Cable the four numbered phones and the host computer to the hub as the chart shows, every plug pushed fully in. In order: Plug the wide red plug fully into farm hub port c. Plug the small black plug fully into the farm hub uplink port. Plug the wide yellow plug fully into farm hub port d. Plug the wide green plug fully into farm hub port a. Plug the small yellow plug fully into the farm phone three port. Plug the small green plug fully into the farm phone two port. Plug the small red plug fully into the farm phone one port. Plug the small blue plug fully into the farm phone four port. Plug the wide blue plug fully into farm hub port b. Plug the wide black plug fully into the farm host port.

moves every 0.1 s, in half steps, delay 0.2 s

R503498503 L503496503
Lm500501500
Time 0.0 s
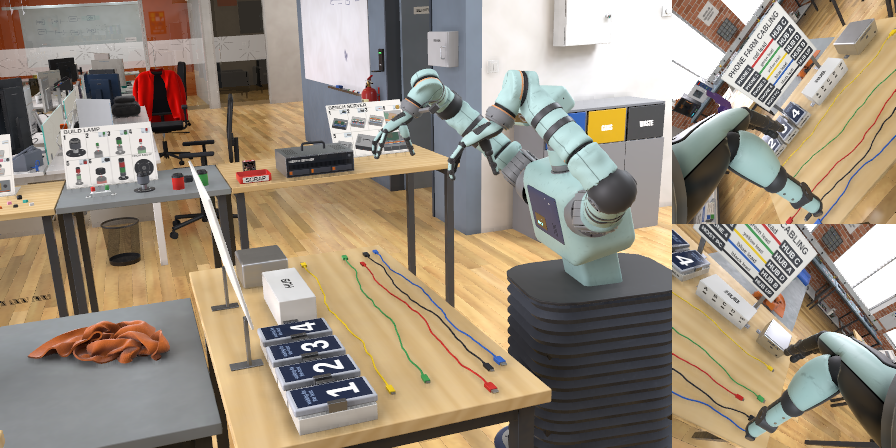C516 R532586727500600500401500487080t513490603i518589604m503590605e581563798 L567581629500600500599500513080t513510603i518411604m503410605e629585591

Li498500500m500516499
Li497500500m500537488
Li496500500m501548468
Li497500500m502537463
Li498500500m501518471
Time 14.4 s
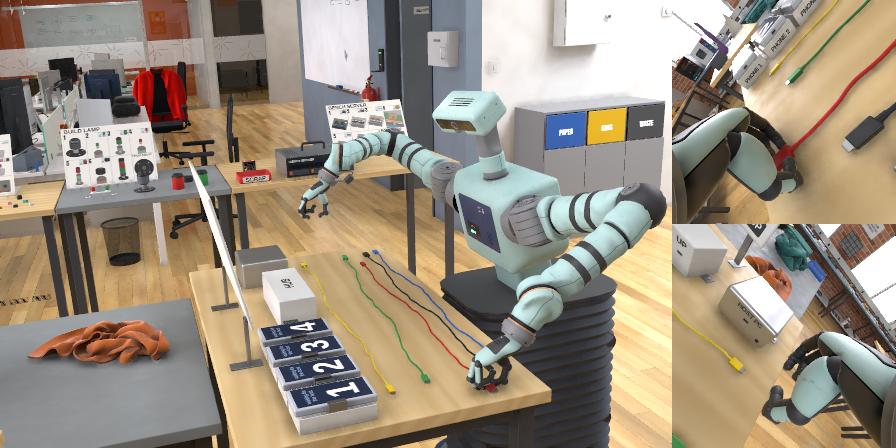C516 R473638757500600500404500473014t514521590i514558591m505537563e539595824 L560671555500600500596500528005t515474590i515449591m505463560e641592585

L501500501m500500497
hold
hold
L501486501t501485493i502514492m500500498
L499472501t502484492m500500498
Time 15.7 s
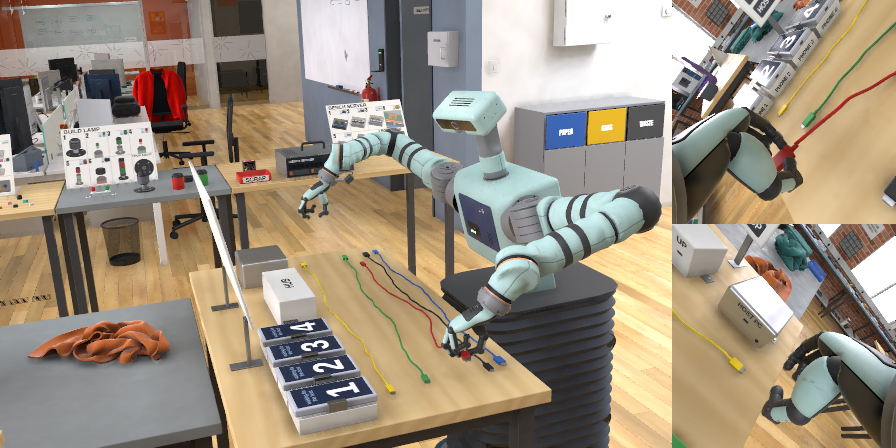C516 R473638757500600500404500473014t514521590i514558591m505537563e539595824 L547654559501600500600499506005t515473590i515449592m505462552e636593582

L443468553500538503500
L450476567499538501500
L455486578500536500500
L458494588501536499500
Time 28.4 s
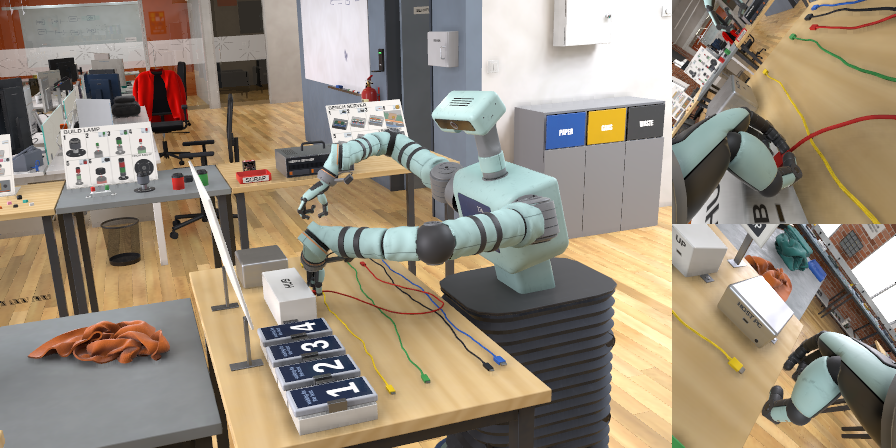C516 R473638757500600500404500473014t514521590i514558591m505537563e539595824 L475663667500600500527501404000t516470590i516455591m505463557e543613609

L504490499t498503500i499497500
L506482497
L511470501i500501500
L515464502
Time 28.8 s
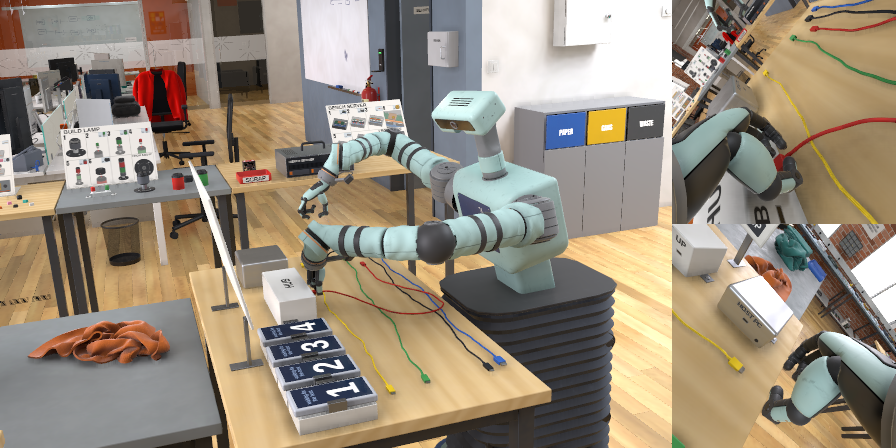C516 R473638757500600500404500473014t514521590i514558591m505537563e540594824 L475662667500600501527501404006t514474590i515447591m505464562e543612609

L513474502t501499500
hold
hold
hold
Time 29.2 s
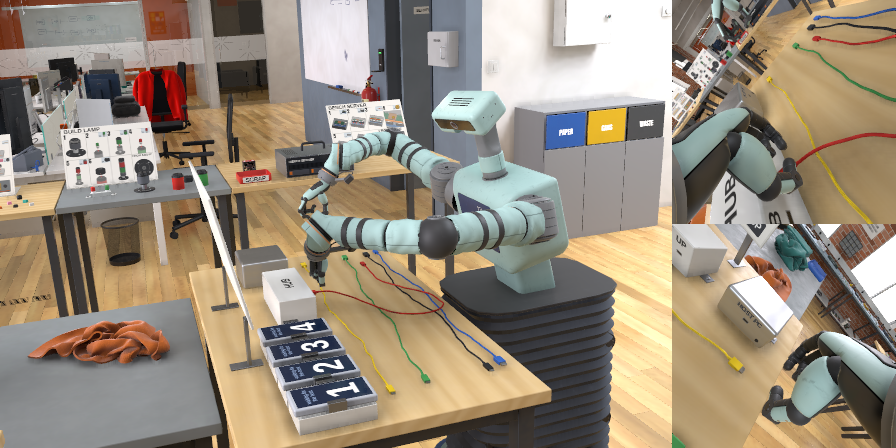C516 R473638757500600500404500473014t514521590i514558591m505537563e540594824 L477656668499600501527501404005t514474590i515448591m505464562e544609607

hold
L508482500500498500500e499486501
L518464502500496500500
L535452506499488501500
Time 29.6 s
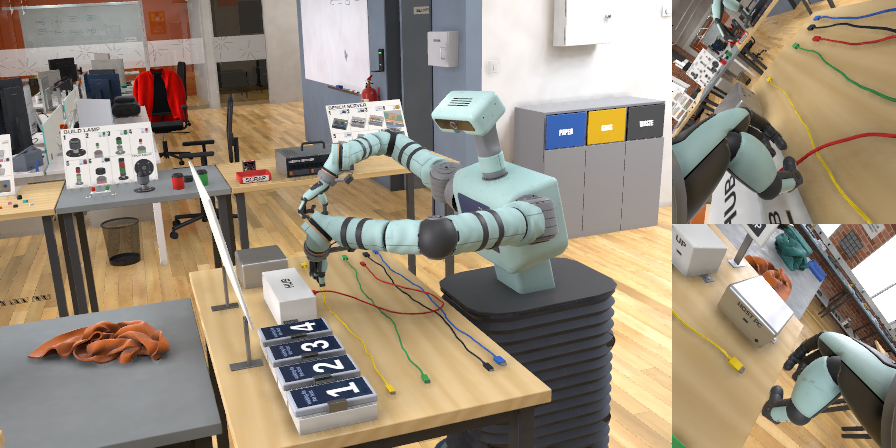C516 R473638757500600500404500473014t514521590i514558591m505537563e540594824 L477656668500600501527501404005t515473590i515448591m505464562e544609607

L554450503500478500500t500503500i500496500
L566462478501472499500t499505500i499495500
L569478449500468500500i499495500
L569488427500466500500e580468436
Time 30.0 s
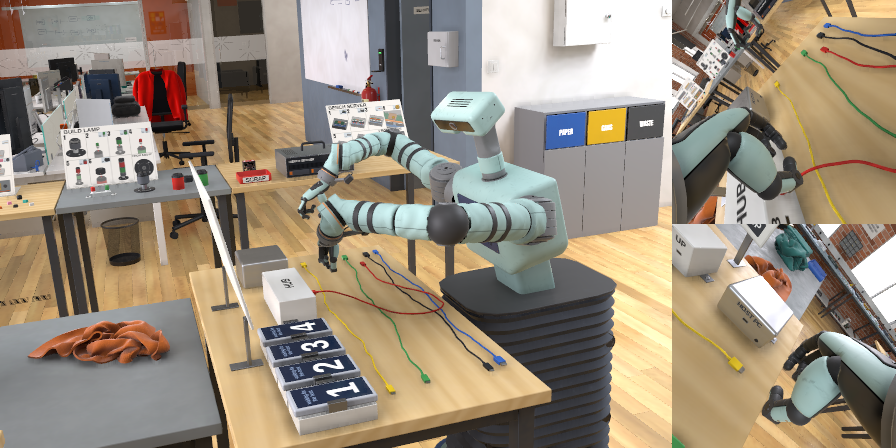C516 R473638757500600500404500473014t514521590i514558591m505537563e540595824 L486647669499600500538500408007t515474590i515446591m505464562e549600602

L567494419501468499500e586476440
L566498417500470497500e591484446
L567500416500470497500e593486454
L564498416500470497500e597494459
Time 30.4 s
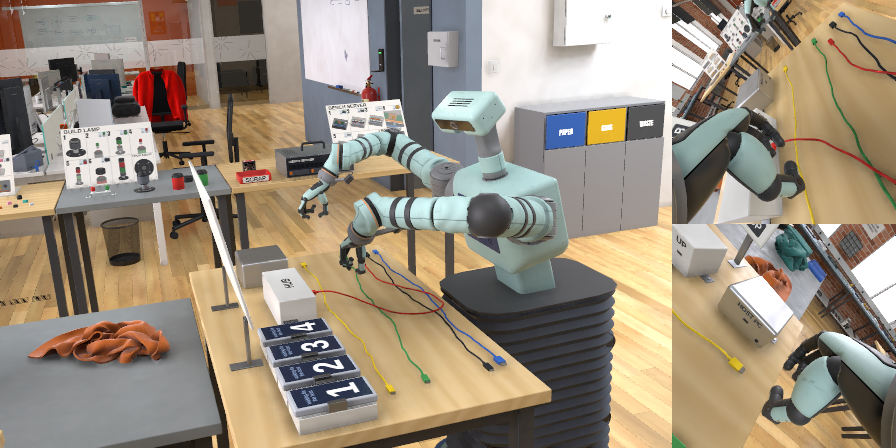C516 R473638757500600500404500473014t514521590i514558591m505537563e540595824 L500645653498600500560501420012t514478590i514443591m505464562e567593588

L564496416499470499500e597500467
L564500416499470499500e601500474
L564498416500468497500
L567498416500468497500
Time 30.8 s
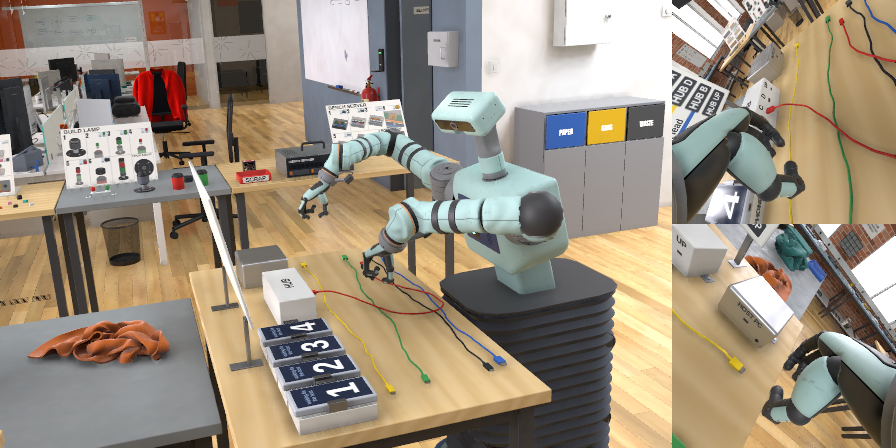C516 R473638757500600500404500473014t514521590i514558591m505537563e540595824 L515645635499600500577501436012t514478590i514443591m505464562e589591579

L566498414499470499500
L564498416499470499500
L564498416499470499500
L564498416499468499500
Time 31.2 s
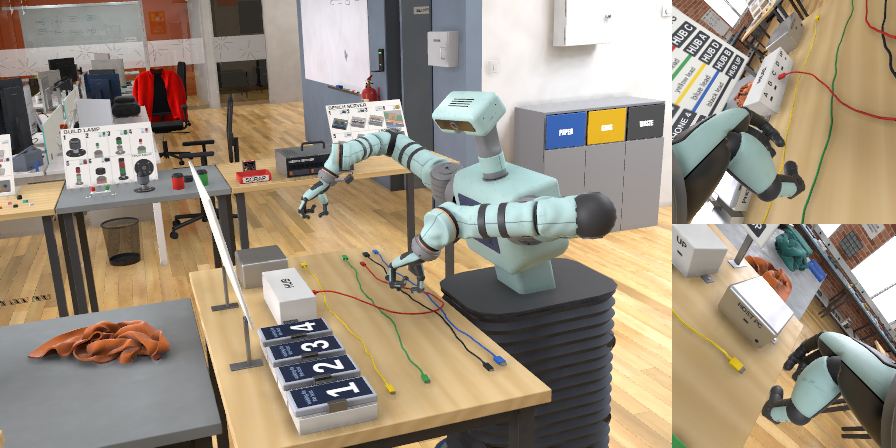C516 R473638757500600500404500473014t514521590i514558591m505537563e539595824 L529645617499600501590501456012t514478590i514443591m505464562e614593577

L564498416499468499500
L566498414499470499500
L566496414499470499500e572514532
L566498417499468499500e565514533
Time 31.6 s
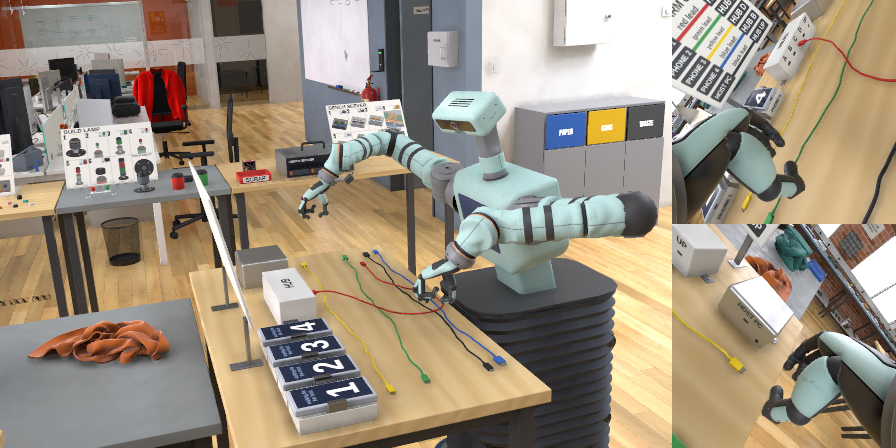C516 R473638757500600500404500473014t514521590i514558591m505537563e539595824 L542645599499600500598501478012t514478590i514443591m505464562e635595582

L564500419499468499500e553510533
L563510420500468497500e544506531
L556522428500466497500e534502526
L538540450499468499500e519498515
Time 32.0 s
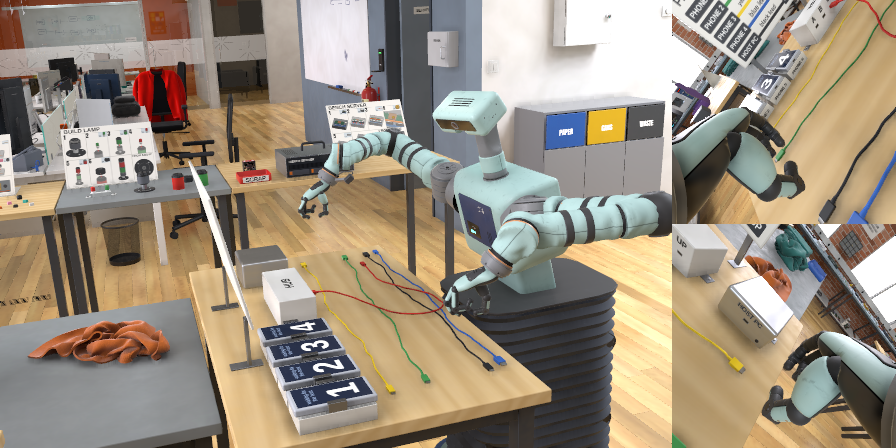C516 R473638757500600500404500473014t514521590i514558591m505537563e539595824 L556646581499600500600501502012t514478590i514443591m505464562e651597590

L521552473497474500500e505494506
L510548491499482499500e496494498
L504536499499488499500
L501516501
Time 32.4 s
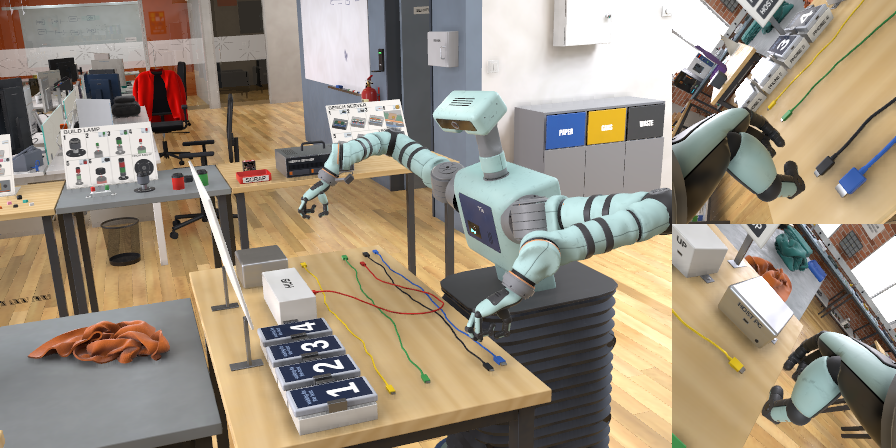C516 R473638757500600500404500473014t514521590i514558591m505537563e539595824 L563655571499600500597501523012t514478590i514443591m505464562e656598594

L501502501
hold
hold
hold
hold
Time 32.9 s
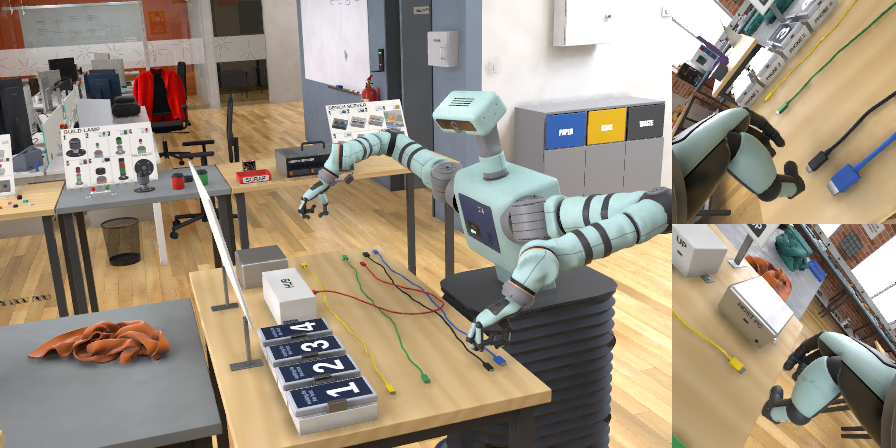C516 R473638757500600500404500473014t514521590i514558591m505537563e539595824 L563659571500600500596500527012t514478590i514443591m505464562e655597593

L501498501
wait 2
L499512511
L499526520t501498499i501503499
L500532521t500499500i500502500
L501532516500498500500t500497499i500503499
